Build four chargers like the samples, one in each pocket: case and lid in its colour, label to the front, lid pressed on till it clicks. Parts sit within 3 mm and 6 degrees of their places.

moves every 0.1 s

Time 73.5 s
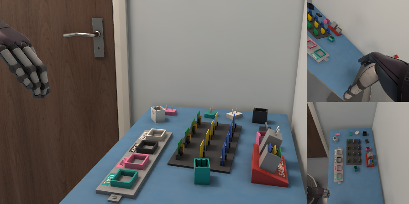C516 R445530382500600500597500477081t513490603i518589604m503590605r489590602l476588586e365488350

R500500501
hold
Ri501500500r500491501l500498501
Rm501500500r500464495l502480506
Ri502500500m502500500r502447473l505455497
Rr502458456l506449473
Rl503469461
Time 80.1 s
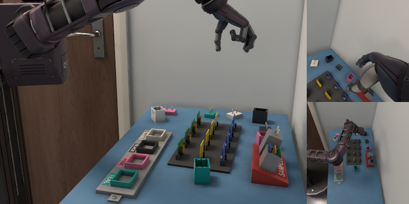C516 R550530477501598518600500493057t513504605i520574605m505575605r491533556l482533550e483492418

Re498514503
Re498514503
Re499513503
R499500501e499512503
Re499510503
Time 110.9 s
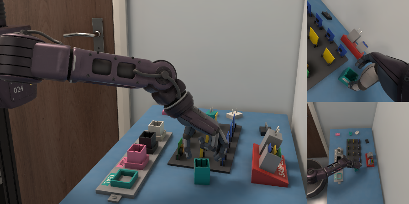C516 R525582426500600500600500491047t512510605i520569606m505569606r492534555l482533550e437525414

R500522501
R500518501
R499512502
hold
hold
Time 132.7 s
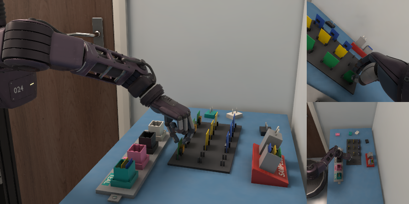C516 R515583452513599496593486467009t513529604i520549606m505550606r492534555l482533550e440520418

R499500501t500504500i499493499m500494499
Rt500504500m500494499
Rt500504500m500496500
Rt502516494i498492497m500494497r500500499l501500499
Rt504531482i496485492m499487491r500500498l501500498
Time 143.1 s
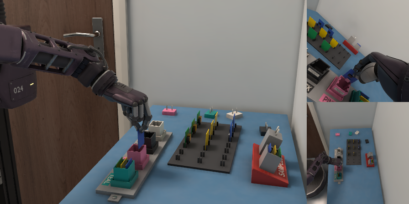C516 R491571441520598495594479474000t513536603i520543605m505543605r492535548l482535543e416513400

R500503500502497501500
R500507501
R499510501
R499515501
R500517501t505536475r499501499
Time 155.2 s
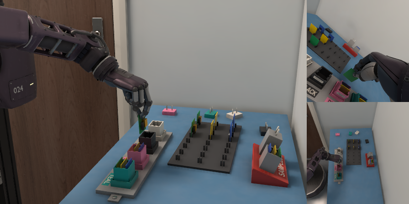C516 R489564445520598494594479472000t513537604i520545605m506544605r492534550l482533544e417508403

R485516491m497479485r500501498l500501499
R495512497500500500500
hold
R500502501
R499500501
hold
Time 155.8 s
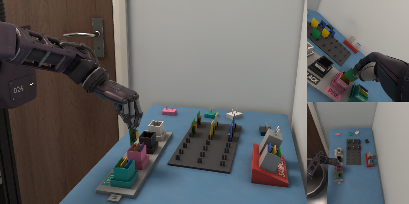C516 R485569443520598494594479472000t513537604i520545605m506544605r492535548l482534543e414511400

hold
hold
R500501501500499501500
R500502501501498502500
R500503501501497502500
R499503501501496502500
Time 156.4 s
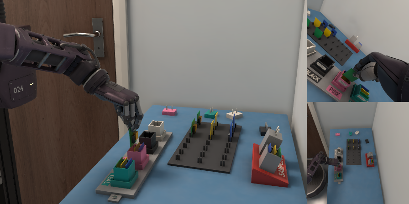C516 R485570443518598496595481475000t513537604i520545605m506544605r492535548l482534543e414512400

R499503501501496503500
R499503500501497503500
R500506501
R500510501500499500500
R500514501
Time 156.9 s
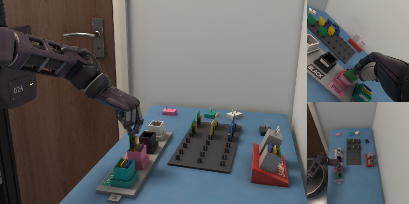C516 R485574443515599498596485479000t513537604i520545605m506544605r492535548l482534543e414513399

R499516501
R499516501
R500514501e504505501
R500509501t506538472r500501499l500501499e503502501
hold
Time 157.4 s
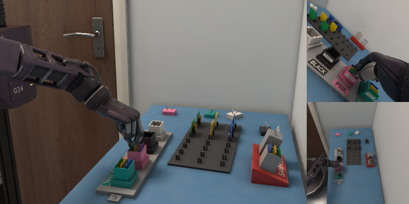C516 R485581443515599498596484479000t513537604i520545605m506544605r492535547l482535543e416517399

hold
hold
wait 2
Rt503531481i496483491m498483489
R500498501t501511496i499494498m499494497
Rt500499500i500501500m500501500
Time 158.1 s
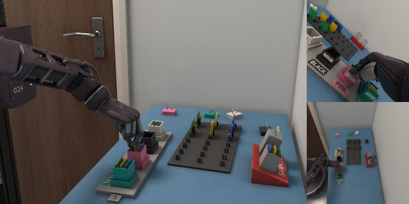C516 R485580443515599498596484479000t513536605i520546605m505545605r492536547l482535542e416517399

R500497501t500497500i500503500m500503500
R500496501t500497500i500505500m500504500
R500494501
R499491501t500497500i500501500r500500501l500500501
R499489501t500494500i500503500m500504500r500500503l500499503
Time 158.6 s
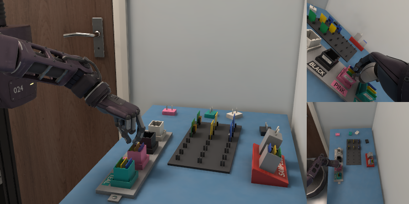C516 R485578443515599498596484479006t513532605i520550605m505549605r492536548l481535543e415515399

R499487501t500494500r500499503l501497503
R500488501i500502500r500498505l500499503
R500492501r500499504l501498503
R500496501
Rr500500502l501499502
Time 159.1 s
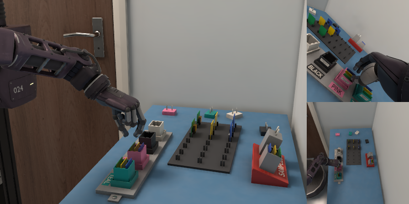C516 R485574442515599498596484479014t513526605i520552605m505552605r492534554l482532548e414513399

Rr500500502
Rl500500501
B503500505
B509501520
Rl500501501 B517502538
B522503549
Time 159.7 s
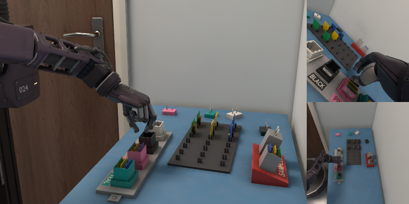C516 R494573450516599499598484486014t513526605i520552605m505552605r492534555l482532549e423513401

B523503550
B518502539
B509501520
hold
hold
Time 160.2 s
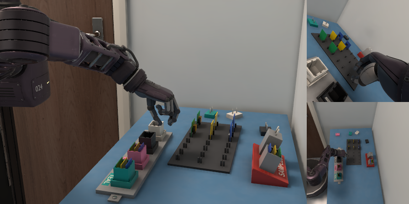C516 R506574460515599500599485495014t513526605i520552605m505552605r492534555l482533550e442513405

hold
hold
hold
hold
hold
R513498506500502500500
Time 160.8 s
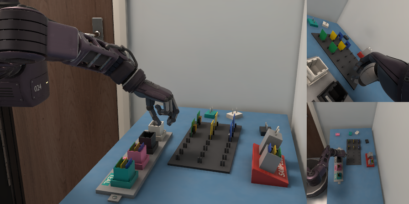C516 R505574460516599500599484495014t513526605i520552605m505552605r492534555l482533550e442513405

R527497512500505500500
R540497518500507500500
R545498520499508500500e534496535
R548498520499508500500e534498539
R548499521500508500500e532501541
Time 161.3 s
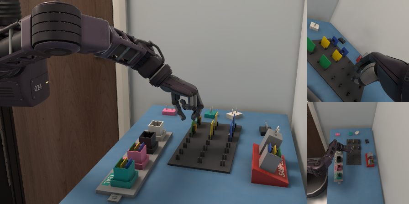C516 R524573467515599498598485484014t513526605i520552605m505552605r492534555l482533550e456512420

R548500521500508500500
R549502521500508500500
R548505520500508500500
R544509518500508500500
R532512514499506499500
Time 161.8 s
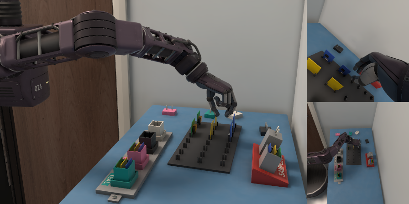C516 R547575477513599496595487471014t513526605i520552605m505552605r492534555l482533550e469518441

R520514509499504499500
R509509504
hold
hold
hold
hold
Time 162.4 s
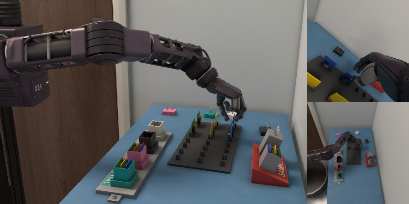C516 R553579479513599495594486468014t513526605i520552605m505553605r492534555l482533550e472523448

R499500501
R498500500
hold
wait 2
R500508502e501503503
R500515502t500505500i500495500m500495500e502507504
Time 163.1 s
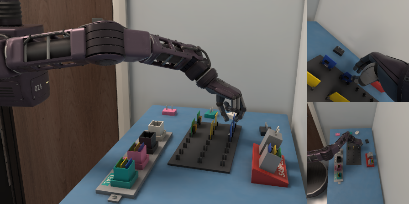C516 R553580479513599495594486468014t513526605i520552605m505553605r492534555l482533550e472523448

R500514501e501507502
Rt500505500i500494500m500494500e500503500
Rt500505500i500494500m500494500
Rt500505500i500494500m500494500
R499499501t500505500
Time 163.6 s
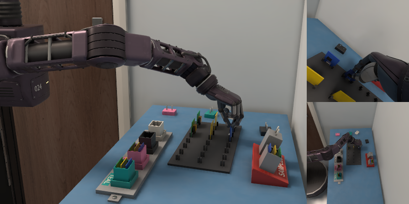C516 R553583479513599495594486468000t513532605i520545606m505545606r492534555l482533550e473525448

Rt502516493i497492496m499493495r500500499l500500499
Rt504532481i495485492m498486490r500500497l500500498
R499498501t507541469i494479487m498480485
R499487501t507539471l501500498
R497474500i493478488m497479486r500500498l501501498
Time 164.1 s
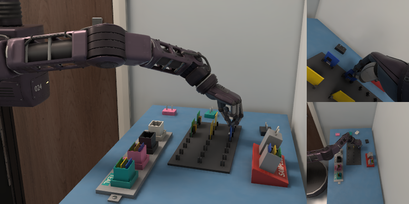C516 R553583479513599495594486468000t513536604i520543605m505544605r492534552l482533548e472524448

R485467496t507538472i493478487r500500498
R471468492500499499500m498479485r500500498l500500498e485470473
R458473488
R450479485500499499500i493478487r500500498l500500498
R446484484499499499500
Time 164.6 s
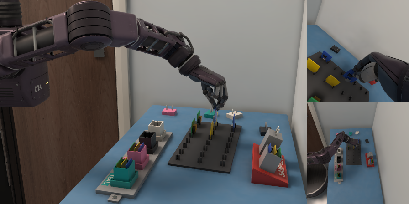C516 R538568475515599495594484469000t513536604i520543605m505544605r492534550l482533545e465511435

R444487484499499499500e472481463
R444491485499499499500r499501498l500501499e471483467
R443494484499499499500e469479472
R443498484499499499500e469484473
R445501484500499499500e470490473
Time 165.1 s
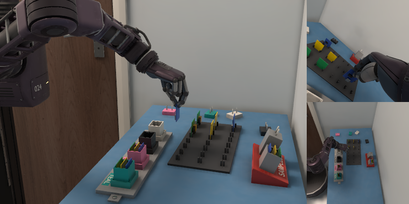C516 R514564467518598494594481471000t513536604i520543605m505544605r491535547l482534543e450502419

R454509487500499500500
R466515490e486502486
R481516495r500501499l500501499e495500496
R492512499499500500500e500498501
R498506501e502498502
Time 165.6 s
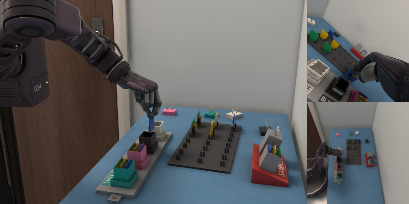C516 R497569462519598495594480472000t513536604i520543605m505544605r491536547l482535543e444502413

Re501499501
hold
hold
R500502501501500501500
R499505501502500502500
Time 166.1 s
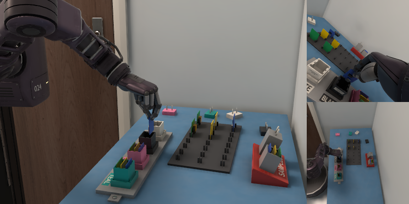C516 R497571462519598495594481472000t513536604i520543605m505544605r491536546l482535542e445502413

R499509501
R499511501
R500515501
R500518501
R500519501
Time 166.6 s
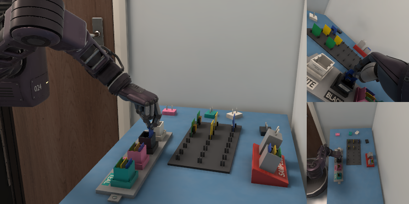C516 R497578462518598496594482471000t513536604i520543605m505544605r491536546l482535542e447506413

R500516501
R499510501
hold
hold
hold
Rt505530482i495482491m498483490
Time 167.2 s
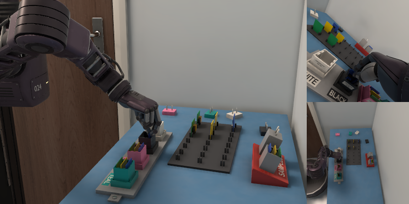C516 R496581462518598496594482471000t513536604i520543605m505544605r491536546l482535542e449510413

Rt501511496i498494498m500494497
Rt500499500i500501500m500501500
Rt500497500i500503500m500503500
R500500501t500496500i500505500m500505500
Rm500504500e500497501
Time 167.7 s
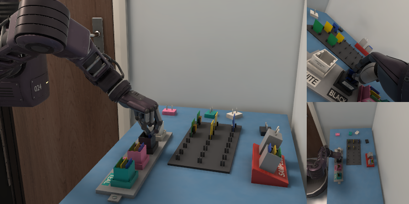C516 R497581462518598496594482471003t513532604i520548606m506548605r491536546l482535542e449510413

Rt500498500m499502500r500500501l500500501
Rr500498503l500499503
R500498501t500499500r500499504l501497504
R500492501l500499503
R502484502t500496500i500503499m500504500r500500505l501498503
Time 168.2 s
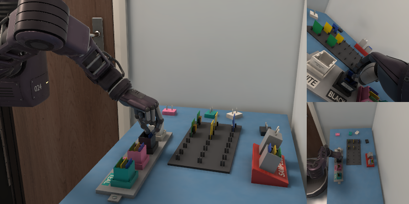C516 R497579462518598496594482471007t513530604i520549606m505549605r491534551l482533546e449508413

R514477508
R529475515500500501500i500503500r500499504l501499502e507483518
R543481523500501502500r500500502e518486529
R552488527l500500501e526494536
R556496529500502501500e530503539
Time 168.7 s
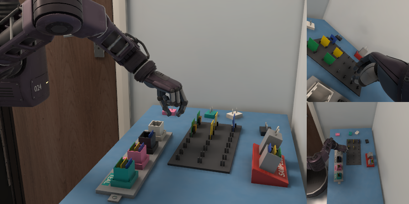C516 R515571471516599496594484470014t513527604i520553606m505553605r492534555l482532549e454502423

R556502528500502501500e530510540
R554508528500502501500l500501501e530517542
R551513527500501501500e527521541
R539518521500501500500
R525520514
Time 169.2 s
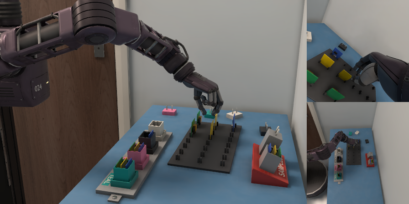C516 R538576483513599496594487468014t513527604i520553606m505553605r492534555l482533550e468510443

R511514506e508517508
Re503510500
hold
R499500500500500500500
hold
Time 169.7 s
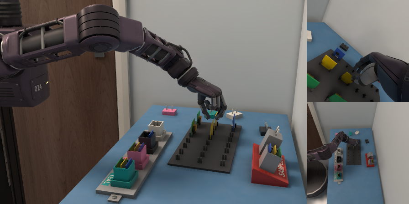C516 R540579483513599496594486468014t513527604i520553606m505553605r492534555l482533550e470514445

hold
R499508501e502509498
R499515501t500504501i500494500m500495500e504518497
R500513501e503516497
R500505501t500505500i500494500m500495500
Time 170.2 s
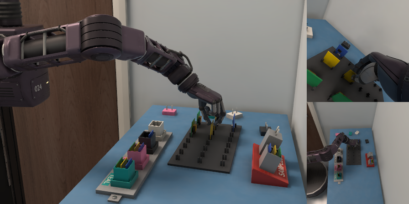C516 R540583483513599496594486468006t513529605i520548606m505549605r492534555l482533550e471519444

R499500501t500506500i500493500m500495500
R498497501t500506500m500495500
R499487501t500505500m500495500
R497475500t502516493i497491496m500494496r500500499l501500499
R485466494t504532481i495483491m499487490r500500497l501500498
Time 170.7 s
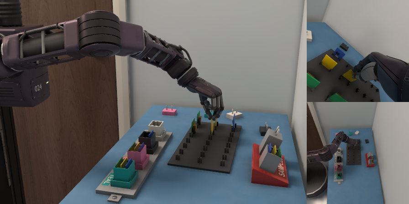C516 R540577483513599496594486468000t513534605i520543606m505544605r492534555l482533550e470517443

R471464487500499499500t507541469i493478487m498481486e482471475
R457469481t507539471l500500498
R449476478499498499500i494477487r500500498l500500498
R445483477499498499500i493478487m498480487r500500498e468472466
R444488476499498499500r500500498l501501498e465473468
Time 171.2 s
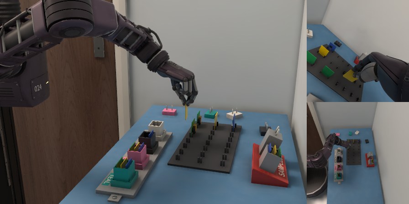C516 R520565474516599495594483470000t512536604i520543606m505544604r492534551l482533547e458504428

R442492476499498499500e464482467
R444498476499498499500t508538472r500500498l500500498e466493466
R453507479e472494475
R464515485e482497485
R479516493499500500500r500501498l500501499e494502493
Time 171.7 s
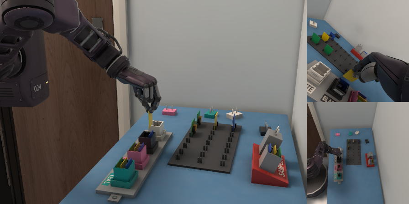C516 R496566463518598495594481473000t512536604i520543605m505544605r492534549l482533544e443499414

R491512498e501505497
R498507500
R500503501500500501500
hold
hold
hold
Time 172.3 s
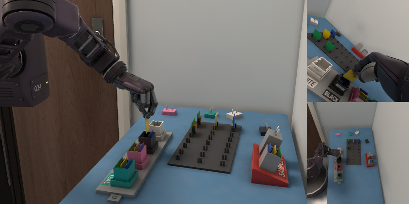C516 R494569462518598495594481473000t512536604i520543605m505544605r492535548l482534543e444500414

R499501501500501500500
R499502501501503501500
R499503501501504501500
R500503501501504501500
R500503501501504501500
